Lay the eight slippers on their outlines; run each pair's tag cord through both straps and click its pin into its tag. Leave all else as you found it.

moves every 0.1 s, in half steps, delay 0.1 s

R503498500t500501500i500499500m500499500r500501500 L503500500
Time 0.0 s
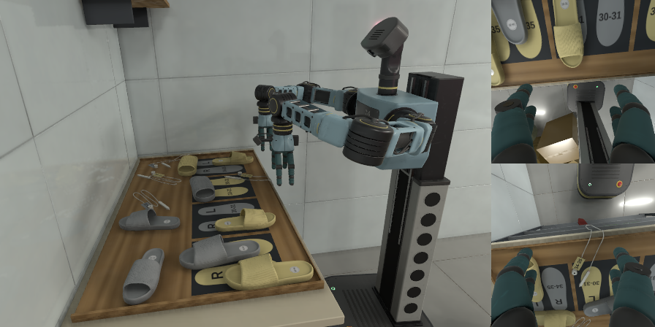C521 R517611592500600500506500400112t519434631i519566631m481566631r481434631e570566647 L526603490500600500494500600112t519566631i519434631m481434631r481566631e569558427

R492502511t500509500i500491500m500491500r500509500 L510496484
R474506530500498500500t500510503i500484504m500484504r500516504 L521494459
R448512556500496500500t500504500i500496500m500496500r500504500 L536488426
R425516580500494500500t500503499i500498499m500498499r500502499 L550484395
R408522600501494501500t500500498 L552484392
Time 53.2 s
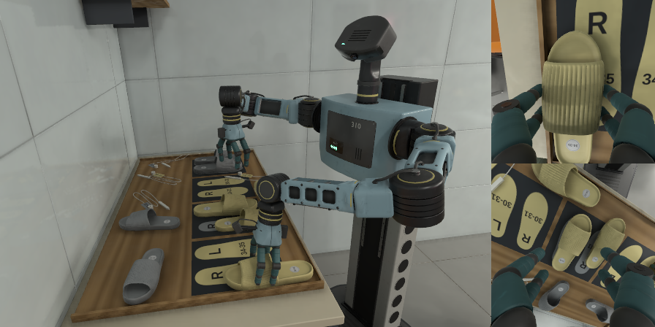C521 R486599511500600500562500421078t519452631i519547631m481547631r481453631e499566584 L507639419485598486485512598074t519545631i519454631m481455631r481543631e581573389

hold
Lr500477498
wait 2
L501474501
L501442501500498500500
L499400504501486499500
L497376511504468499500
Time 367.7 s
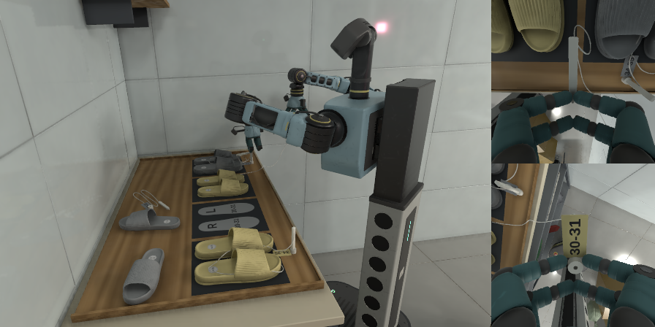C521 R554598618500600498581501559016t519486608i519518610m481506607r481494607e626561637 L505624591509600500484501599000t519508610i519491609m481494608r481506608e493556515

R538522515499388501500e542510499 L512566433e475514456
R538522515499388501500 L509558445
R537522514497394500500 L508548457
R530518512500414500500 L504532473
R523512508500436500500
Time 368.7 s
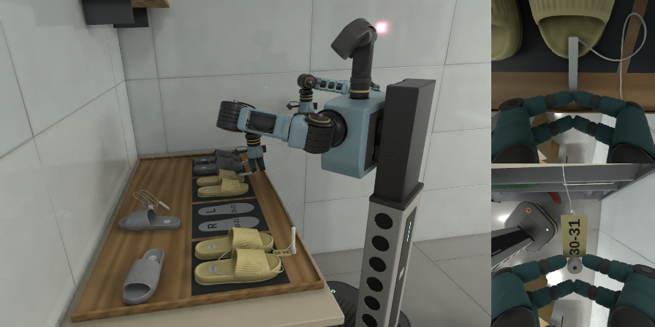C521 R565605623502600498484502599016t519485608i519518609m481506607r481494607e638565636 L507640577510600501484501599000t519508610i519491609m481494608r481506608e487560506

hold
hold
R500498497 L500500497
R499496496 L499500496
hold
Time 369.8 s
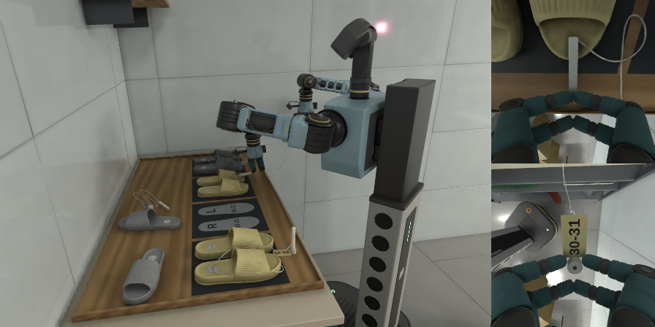C521 R565604623502600498484502599016t519485608i519518609m481506607r481494607e638565636 L506640577509600501484501599000t519508610i519491609m481494608r481506608e487560505

L438504484501492501500
L440506487500490503500
Rt500503499i500492494 L449508489500490506500
L466510492497492511500
L480512495496492516500
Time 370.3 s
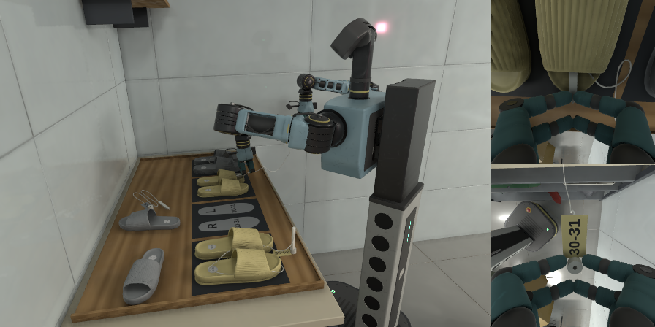C521 R565604623502600498483502599016t519485609i519518609m481506607r481494607e638565636 L495641575508600502478500598000t519508610i519491609m481494608r481506608e486561502

L491510497497494514500
hold
hold
hold
Rt500505497i500494497
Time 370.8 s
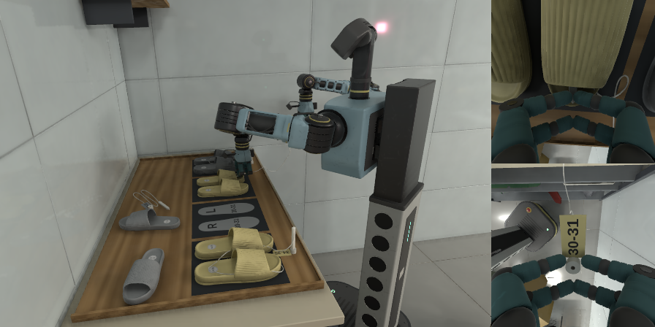C521 R565604623502600498483502599016t519484610i519517608m481506607r481494607e638565636 L492643575500600501475500597000t519508610i519491609m481494608r481506608e486561503

hold
Lt500498499i500502499m500501499r500499499
Lt500501500i500500499m500499500r500499500
Lt500502500i500498500m500498500r500502500
Lt500505500i500495500m500496500r500505500
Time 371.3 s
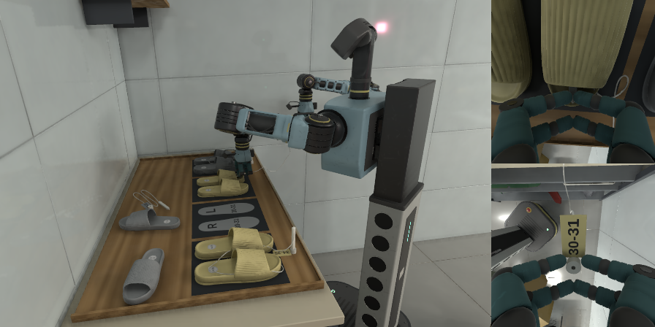C521 R565604623502600498483502599016t519485610i519517608m481506607r481494607e638565636 L492643575500600501475499597000t519508610i519491609m481493608r481507608e486561503

Lt500508500i500493500m500492500r500508500
L500498497r500508501
hold
hold
hold
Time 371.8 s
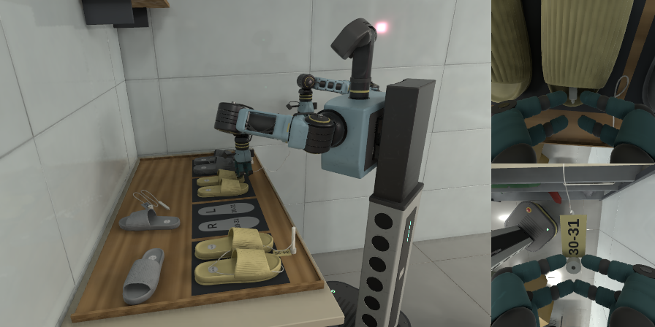C521 R565604623502600498483502599016t519485610i519517608m481506607r481494607e638565636 L492643575500600501475500597014t519516610i519485609m481486608r481514609e486561503

Lm500499501
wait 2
R484508482 L501472499
R466520464501500499500 L500442497
R440536439 L490402496500502500500
R420548419501500496500 L472380492
R407556406501500496500e375512496 L432390487500504500500
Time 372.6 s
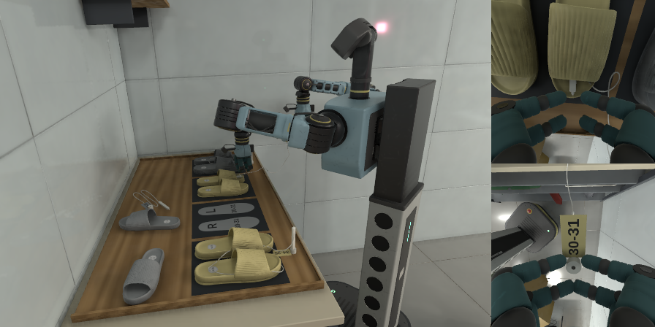C521 R560607619503600498483502599016t519485610i519517608m481506607r481494607e632566637 L491636575500600501475499597016t519516610i519484609m481484609r481516609e486557501

R401562401501500496500e364514485 L392416479499506499500
R398562398500500497500 L361448473499508499500
R397564397500500497500 L348470469499508501500
R397562397500500497500 L345480469499508501500
R401564398501500499500 L353484471500508503500
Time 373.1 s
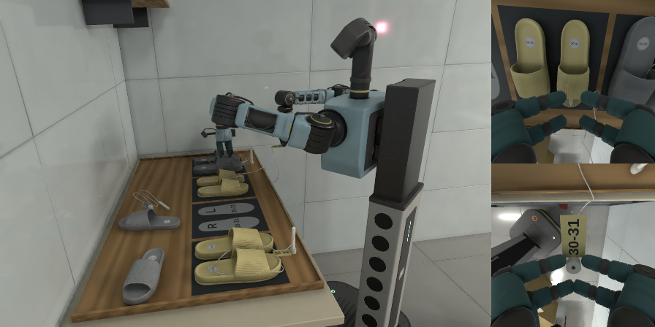C521 R539620599507600499483502599016t519485610i519517609m481506607r481494607e604569634 L470619571501600500479500598016t519516610i519484609m481484609r481516609e485553496

R404560404501500499500 L379488475500508503500
R411558413501500499500 L412492481500506503500
R424554434 L450494488
R440552456t500505496i500494498
R454548475 L496498499
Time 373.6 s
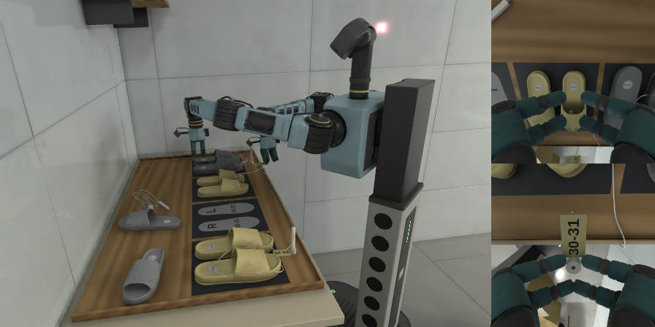C521 R519633580511599500484502599016t519485610i519517609m481506607r481494607e580575619 L446617566501600500484500599016t519516610i519484609m481484609r481516609e486557501

R464544488
R477530495
hold
Rt500504498i500492495
hold
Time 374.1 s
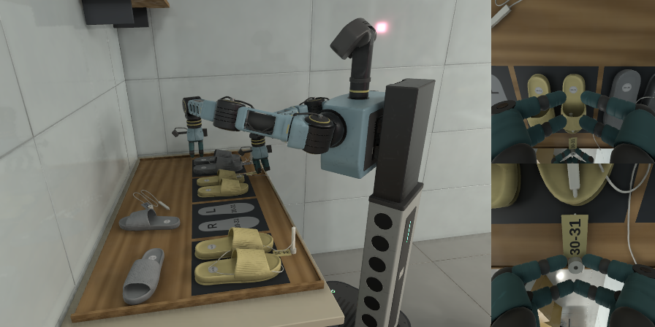C521 R512641577510600500484502599016t519486608i519518610m481506607r481494607e574579613 L445617566500600500484500599016t519516610i519484609m481484609r481516609e486557501

hold
hold
hold
R503498503 L504498501
hold
hold
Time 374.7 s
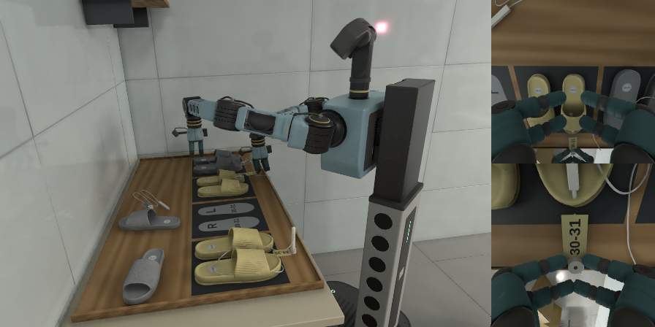C521 R512641577509600500484502599016t519486608i519518610m481506607r481494607e574579613 L445617566500600500484500599016t519516610i519484609m481484609r481516609e486557501

hold
hold
R496504499496498499500
R489508497490498499500
R482510496487498499500
R477508495t500503499i500492494
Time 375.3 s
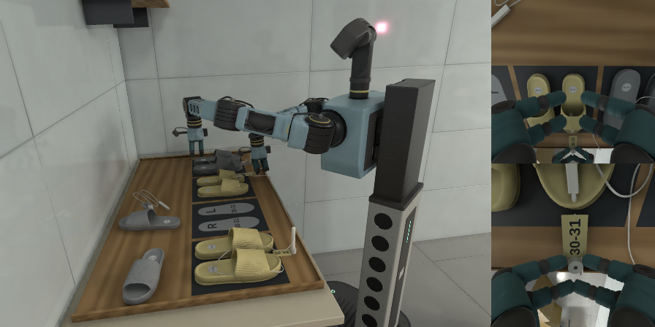C521 R511642577510599497483505598016t519486608i519518610m481506607r481494607e574579612 L445616567500600500484500599016t519516610i519484609m481484609r481516609e486557502

R476502496494500500500
R476500496
R484498496
hold
hold
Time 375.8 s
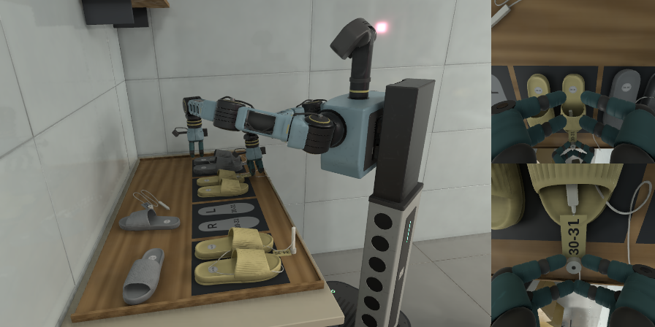C521 R506643576511599493483509598016t519485610i519517609m481506607r481494607e571580608 L445617567500600500484500599016t519516610i519484609m481484609r481516609e486557501

hold
hold
R490498499
R477498495499500501500
R469498492
R470498490500500503500
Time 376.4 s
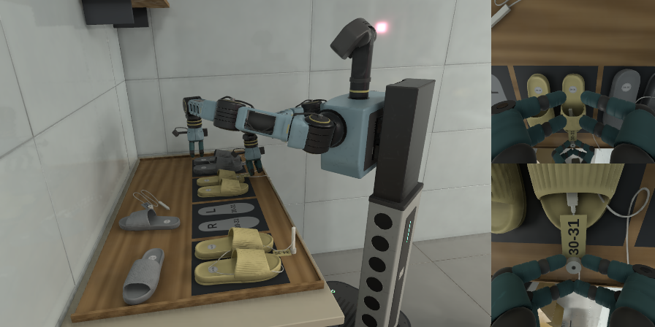C521 R505642576511599493483509598016t519485610i519517609m481506607r481494607e570580606 L445616567500600500484500599016t519516610i519484609m481484609r481516609e486557502

R480500492
hold
hold
R501498501
hold
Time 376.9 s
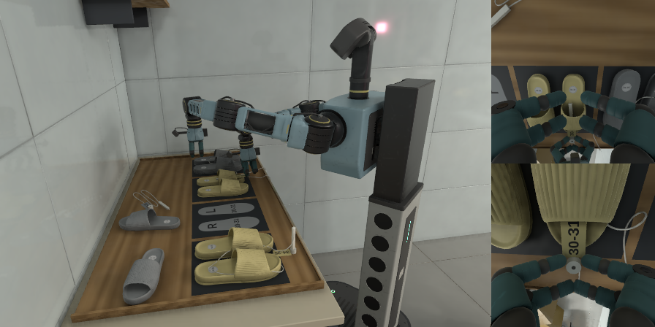C521 R499643574510599493483509598016t519485610i519517609m481506607r481494607e567580602 L445617567500600500484500599016t519516610i519484609m481484609r481516609e486557502

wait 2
Rt500505497i500494497
R499498499
R487498496
R477498492
R473498490
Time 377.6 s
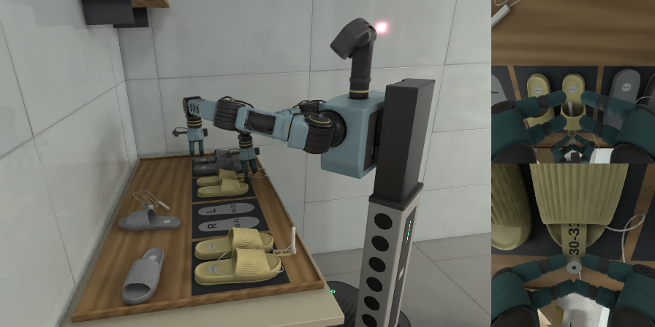C521 R498642574510599493483509598016t519485609i519518609m481506607r481494607e566580601 L445617567500600500484500599016t519516610i519484609m481484609r481516609e486557502

R479498490500500500500
hold
hold
hold
hold
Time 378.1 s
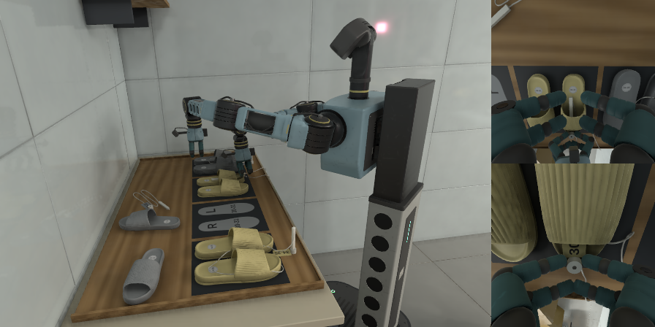C521 R494642573510599493483509598016t519485609i519518609m481506607r481494607e563579594 L445617567500600500484500599016t519516610i519484609m481484609r481516609e486557502

hold
R527498504 L523520500i500499500r500501500
R554496508 L542542499
R582494507501500501500 L564574501499498501500e491512480
R595496497503500503500 L571592502
R587502471507502507500 L557604502500498500500
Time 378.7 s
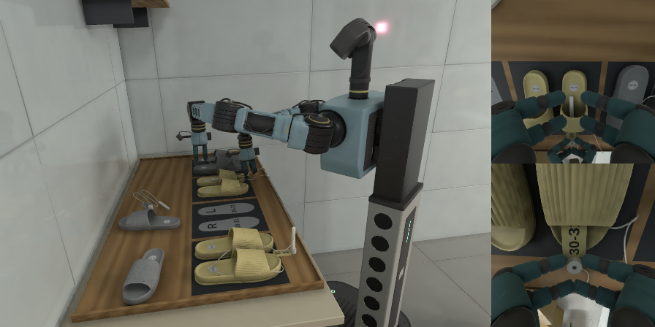C521 R500642574509599493483508598016t519485609i519518609m481506607r481494607e568580603 L450623567500600500484500599017t519516610i519483609m481484609r481517609e485558499

R567510445511502508500 L535602501
R542518443511502508500 L516584498
R525526457 L506560497
R512530479 L503532497
R508530491
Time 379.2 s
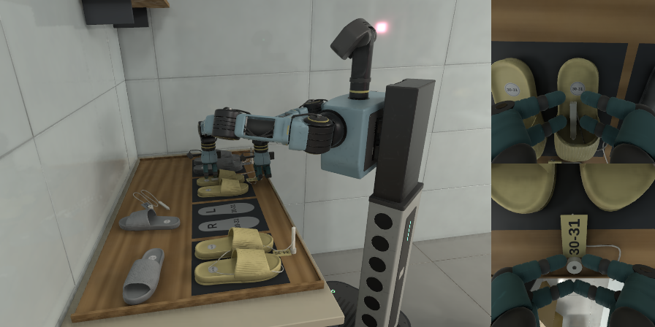C521 R513645566503600500483500599016t519485609i519518609m481506607r481494607e573581610 L457642567500600500483500599017t519516610i519483609m481484609r481517609e484565499

R506522497
hold
L503498500
hold
hold
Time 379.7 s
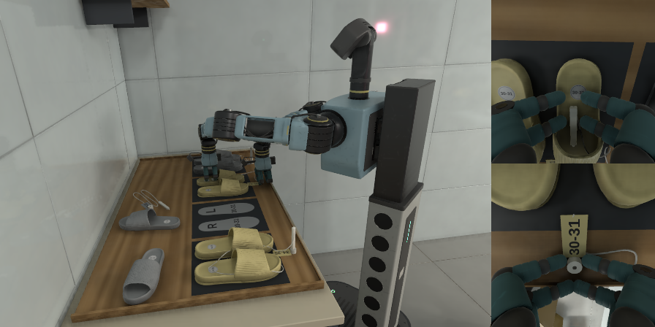C521 R513649565503600500484500599016t519485609i519518609m481506607r481494607e573582610 L457644567500600500483500599017t519516610i519483609m481484609r481517609e484566499

Rt500502499i500496498m500498499r500502499 Lt500495500i500505500m500505500r500495500
Rt500500501i500499500m500501500r500501500
Rt500498500i500502500m500502500r500498500 Lt500495500i500505500m500505500r500495500
Rt500495500i500505500m500504500r500496500 Lt500495500i500505500m500505500r500495500
Rt500489500i500510502m500514500r500484500 Lt500495500i500505500m500505500r500495500
Rt500487502i500513504m500518502r500481502 Lt500495500i500505500m500505500r500495500
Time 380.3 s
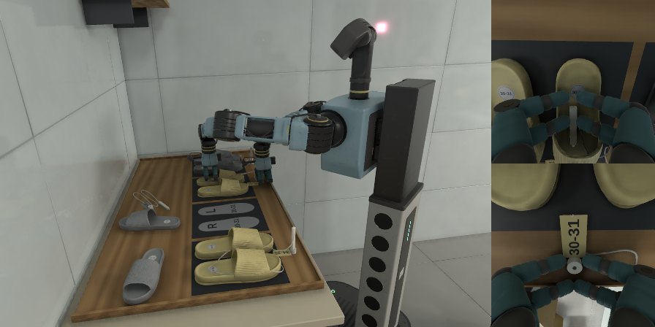C521 R513649565503600500484501599019t519483609i519519609m481508607r481493608e573583610 L457644567500600500483500599006t519511610i519489609m481489609r481511609e484566499

R501500501501500501500i500513505m500517502 Lt500495500i500505500m500500499r500500499
R501500501t500493502i500512505m500514502r500490502 Lt500499499i500501499m500502499r500499499
Ri500511505m500510502 Lt500499497i500502497m500503497r500497497
Rm500503501r500498501 Lt500498498i500503498m500504499r500496499
Rt500496501i500510505m500501501
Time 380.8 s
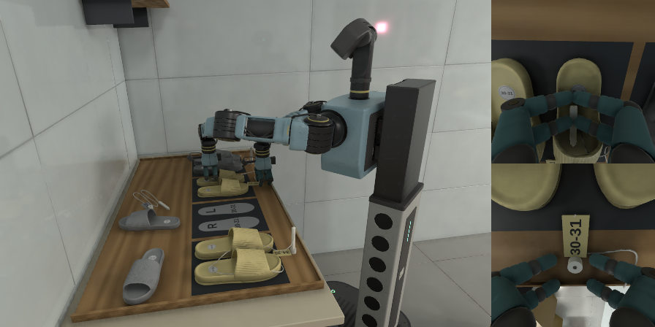C521 R513648564503600501483500599038t519473611i519527612m481526610r481475610e573582610 L457644567500600500483500599000t519506609i519493609m481492609r481509609e484566499

Rt500498501i500505502r500501500
Rt500502499i500497499m500497498r500503498 Li500502499m500504498r500496498
Rt500504498i500495498m500495498r500505498
Ri500495498
Ri500496498r500503499
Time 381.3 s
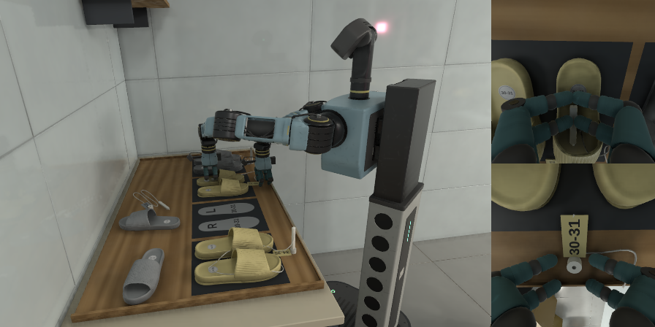C521 R513648565502600501484500599035t519475610i519526611m481523609r481477609e573582610 L457643567500600500483500599000t519506609i519493609m481492610r481509609e484566499

R503498500t500501499m500499499 L499500499t500499499
R503476500t500501499m500498500r500502500 L484494493
R503446500t500501499i500499499r500502500 L466488486
R503408500t500497501i500503501m500505502r500495502 L447482479t500499499i500501499
R501382501499504499500 L440476475
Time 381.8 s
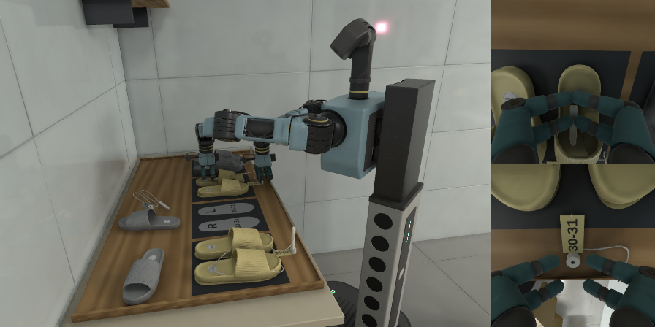C521 R513644565503600501483500599030t519477609i519523609m481521609r481480608e573581610 L453643566500600500483500599000t519506609i519493609m481492610r481509610e484566499

R503406503r500494502 L456478482
R503446503
R503482503500502500500 L496492499500500503500
hold
L503498500
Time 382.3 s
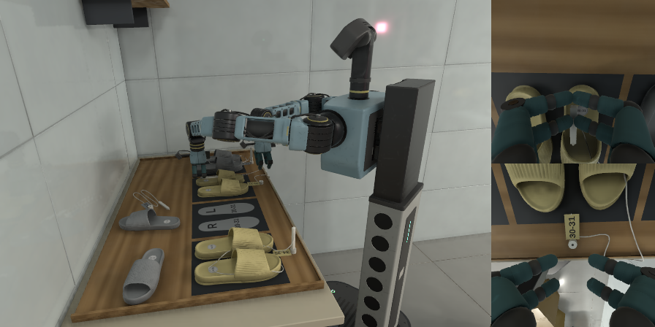C521 R513630565503600500485500599035t519474610i519526610m481526610r481474610e573574611 L446640563500600500483500599000t519506609i519493609m481492610r481509610e484566499

L503498500500500500500
hold
hold
R502462516497522497500 L496462496503500506500
R499428533496546496500 L489424492507500513500
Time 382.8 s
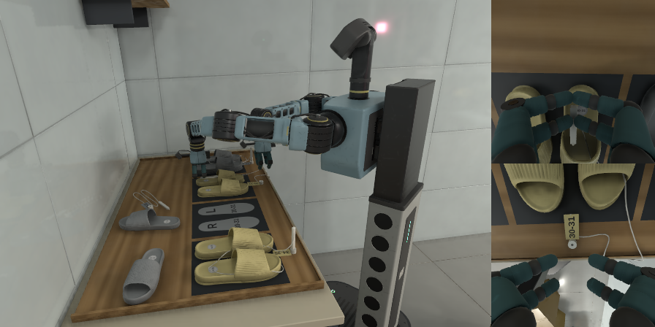C521 R513629565503600500486500599035t519474610i519526610m481526610r481474610e573574612 L446639563500600500483500599000t519506609i519493609m481492610r481509610e484566499

R496422552493572493500 L487380490510500518500
R498444562491588492500 L493354493513502521500
R498468571491598492500 L496340496514502522500
R497482575490602490500 L499336499514502522500
R497488575490602493500 L499334499513500524500
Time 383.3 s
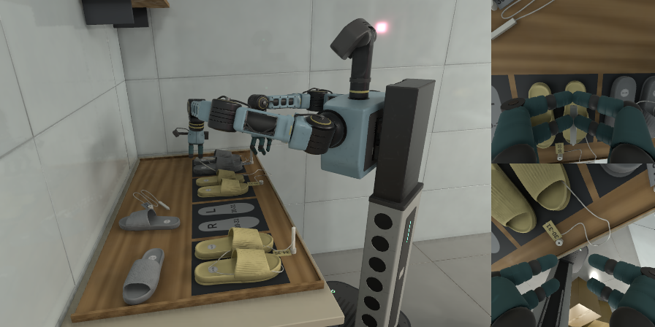C521 R512618577506599492541505591035t519474610i519526610m481526610r481474610e576570616 L443613562486599509485489598000t519506609i519493609m481492610r481509610e483554489

R497490575489602492500 L497334497513500524500e517436474
R498490576491602492500 L497334497513500524500e521438481
R500488575491602492500 L497336497513500524500e522442486
R498488574491602492500 L499336499513500524500e524446493
R497488572490600493500 L499334499514502522500e525448500
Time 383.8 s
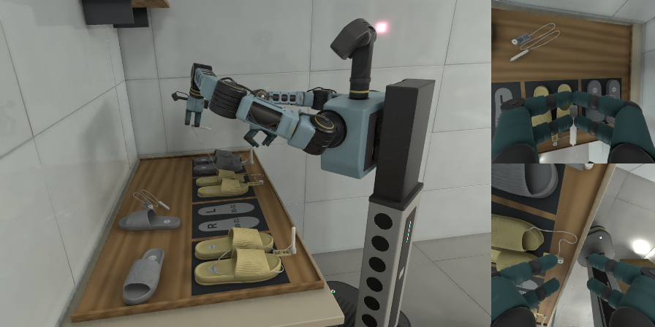C521 R511615592502598481592506538035t519474610i519526610m481526610r481474610e583570622 L441578562469593519488477596000t519506609i519493609m481492610r481509610e487541482

R497490569490596493500 L496334499514502522500
R498490565491590492500 L493354499514502522500
R499492552493574493500 L486440503506500511500
R501494540494556494500 L477542506497500500500
R500496523497532497500 L470622507491500489500
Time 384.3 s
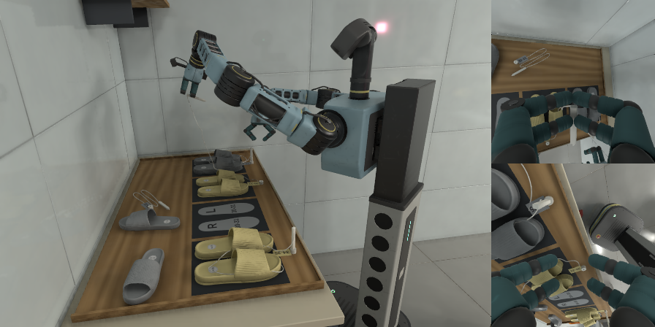C521 R510613605494597476598501479035t519474610i519526610m481526610r481474610e589570627 L440551562457586527492467594000t519506609i519493609m481492610r481509610e492532482

L469654509489500486500
L472662506488500483500
L475660506488500483500
L475660506488500483500e482558541
L476660507487500482500
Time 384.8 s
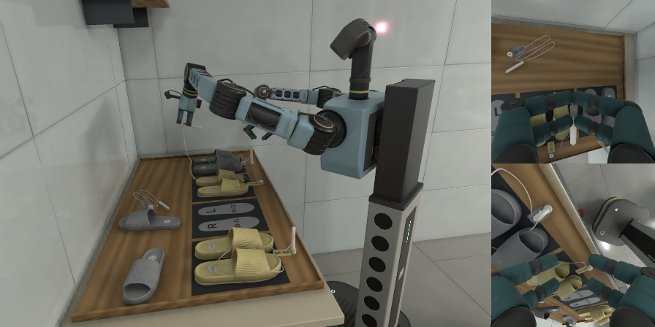C521 R510613608491597476594500465035t519474610i519526610m481526610r481474610e590570627 L433584564468593519489476597000t519506609i519493609m481492610r481509610e487543485

L485656507487500482500
L496648504487500482500
L516634501486500480500
L535620495484500479500
L552604481486500480500
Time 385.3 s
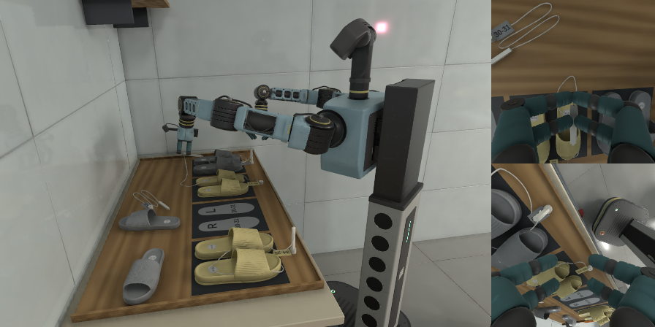C521 R510613608491597476594500465035t519474610i519526610m481526610r481474610e590570627 L431616565481598509487488598000t519506609i519493609m481492610r481509610e485556495

L560590464487500482500
L559570440490500485500
L554552422491500489500
L544542417494500492500
L536536420496500493500
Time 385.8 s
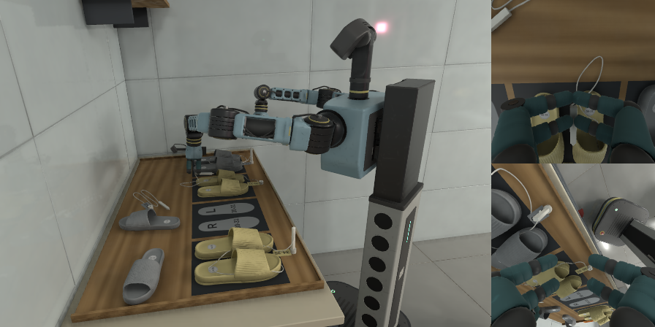C521 R510613608491597476594500465035t519474610i519526610m481526610r481474610e591570627 L442633555492600501486498599000t519506609i519493609m481492610r481509610e482561490

L525534432
L516530443
L511520463e500502475
L507510482e500498492
hold
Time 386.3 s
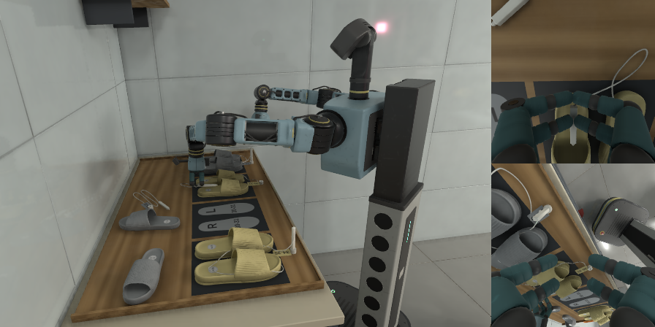C521 R510613608491597476594500465035t519474610i519526610m481526610r481474610e590570627 L446639543495600500486500599000t519506609i519493609m481492610r481509610e481563477

hold
hold
R503500500
Rt500498503i500502503m500502503r500498503 L501498499
Rt500490512i500511512m500510512r500490512
Rt500475518i500525519m500525519r500475519
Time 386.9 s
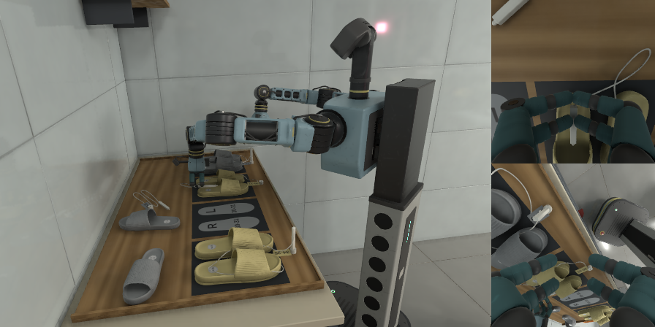C521 R510613608491597476594500465038t519473612i519527612m481527612r481473612e590570627 L446640542495600499486500599000t519506609i519493609m481492610r481509610e481562476

Rt500466517i500534517m500538516r500463516
Rt500471509i500531510m500531510r500469510
Rt500484503i500516504m500516504r500484504
hold
Rt500498500i500503500m500502500r500498500
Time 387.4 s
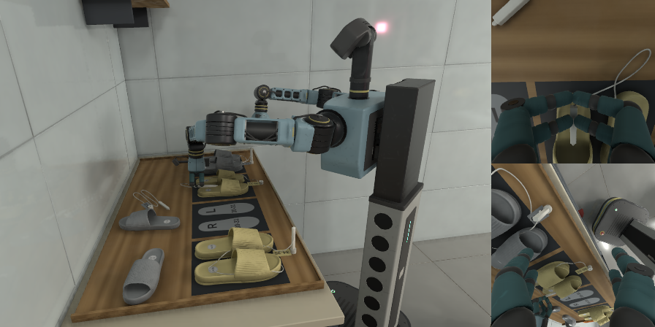C521 R510613608491597476594500465112t518435631i519563631m481564631r481436631e590570627 L446640542495600499486500599000t519506609i519493609m481492610r481509610e481562476

Rm500502500r500498500
Rt500512500i500489500m500489500r500511500 L510500501
Rt500512500i500488500 L527504504
Rt500511500 L544508507
Rt500510499i500490499m500490499r500510499 L558510506
Rt500511499i500490499m500490499r500510499 L561510506500500497500
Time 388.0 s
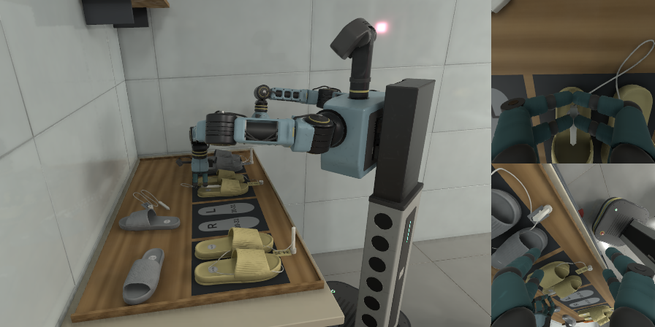C521 R510613608491597476594500465091t518446632i519554632m481554632r481447632e590570627 L451641543495600499486500599000t519506609i519493609m481492610r481509610e481562476

Rt500511500i500489500m500489500r500511500 L557510508500500494500
Rt500512500i500488500m500488500r500512500 L547508506500500494500
Rt500512500i500488500m500488500r500512500 L534508505500500494500
Rt500512500i500488500m500488500r500512500 L523506503501500496500
Rt500512500i500488500m500488500r500512500
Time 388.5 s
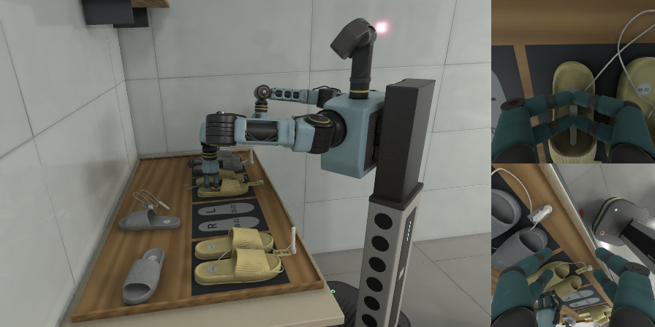C521 R510613608491597476594500465057t518465631i519538631m481538631r481463631e590570627 L461643545497600499486500599000t519506609i519493609m481492610r481509610e482562475

Rt500512500i500488500m500488500r500512500
Rt500505500i500488500m500488500r500512500
Rt500505500i500495500m500494500r500506500
Rt500501500i500498500
Rt500505499i500495499m500495499r500505499 Lt500500499m500503498
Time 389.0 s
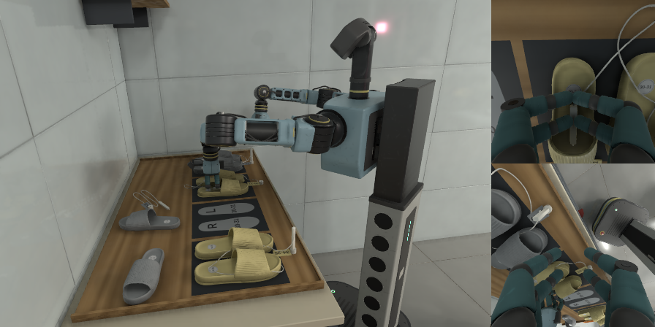C521 R510613608491597476594500465030t518477631i519523631m481523631r481477631e590570627 L461643545498600500486500599000t519506609i519493609m481492610r481509610e481563475

Rt500502499i500496499m500496499r500504499 Lt500502499i500499499m500501498r500499498
Rt500505499i500491498m500491498r500509498 Lt500507500i500494500m500495499r500504499
Rt500500501i500500501m500501500r500499500 Lt500510500i500491500m500492499r500507499
Rt500499501i500502501m500502501 Lm500492500r500507500
Rr500496501
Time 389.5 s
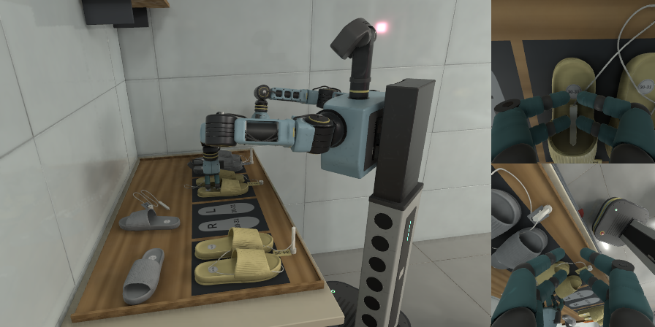C521 R510613608491597476594500465022t518480631i519518631m481518630r481482630e590570627 L461643545498600500486500599011t519514609i519487609m481488609r481513609e481563475

Ri500502500
Rm500501500
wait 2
L496478499
L489456497500500497500
L482426496
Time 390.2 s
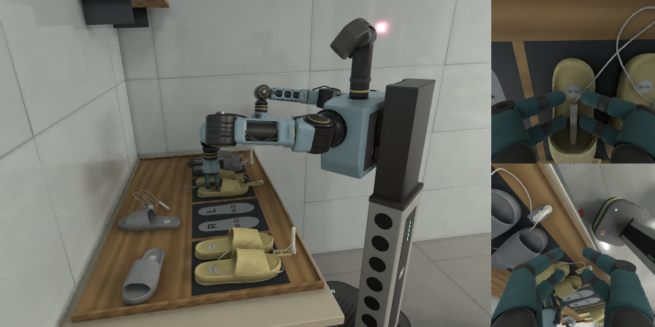C521 R510613608491597476594500465026t518479631i519521631m481521631r481479631e590570627 L461642545498600500486500599017t519517609i519484609m481484609r481516609e482562475

L476412496
L477416497
L482434496500502497500
L490458499
hold
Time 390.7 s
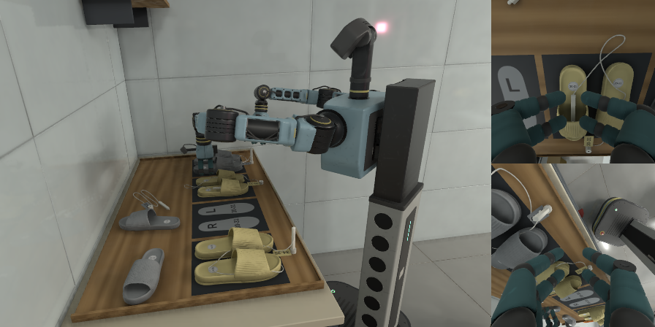C521 R510613608491597476594500465026t518479631i519521631m481521631r481479631e590570627 L456626544500600500486500599017t519517609i519484609m481484609r481516609e482558473

L501492499
hold
hold
hold
L501500501503488491500t500510502i500490502m500489502r500511502
L499502504508478480500t500522513i500476515m500476515r500524515
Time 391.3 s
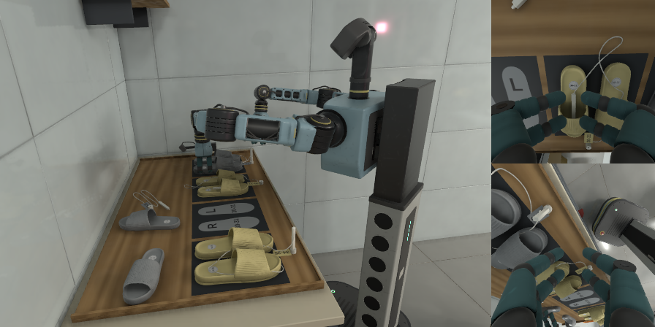C521 R510613608491597476594500465026t518479631i519521631m481521631r481479631e590570627 L456625544501600500487500599017t519517609i519484609m481484609r481516609e482557473

L497506506514462466500t500529521i500470522m500469522r500531522
L496508507516452455500t500539518i500460518m500460518r500540518
L496510507519444446500t500530509i500473510m500473510r500527510e496530510
L497510509520440442500t500518502i500480502m500480502r500520502e496532510
L497510509520438442500i500490500
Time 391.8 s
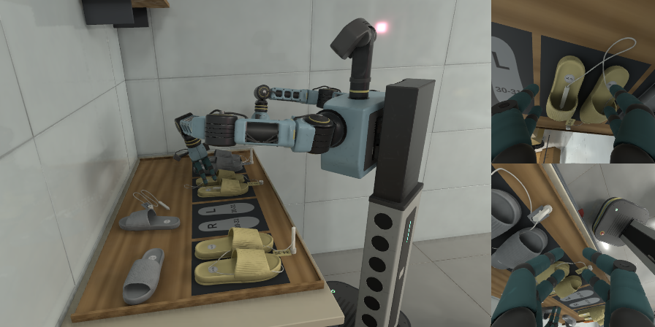C521 R510613608491597476594500465026t518479631i519521631m481521631r481479631e590570627 L455626546527595514457499590106t519563631i519441631m481441632r481559631e482561474

L499510507520438442500
L499510507522440443500i500498500
L499510507521444447500
L500508506518454456500
L500506503512466467500
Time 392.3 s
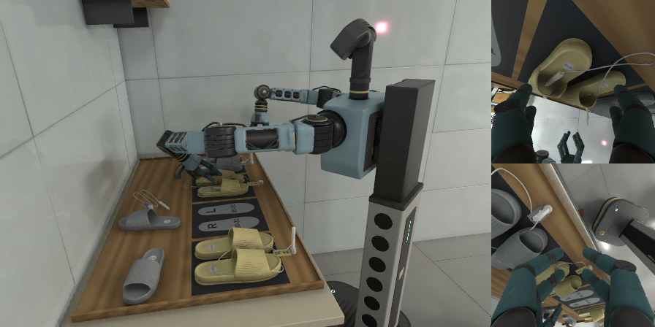C521 R510613608491597476594500465026t518479631i519521631m481521631r481479631e590570627 L455628548550574544425513564112t519566631i519434631m481434631r481566631e481569472

L503502503508480480500
hold
hold
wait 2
Lt500488501i500489495m500489495r500511495
Lt500475504i500482490m500481490r500518490
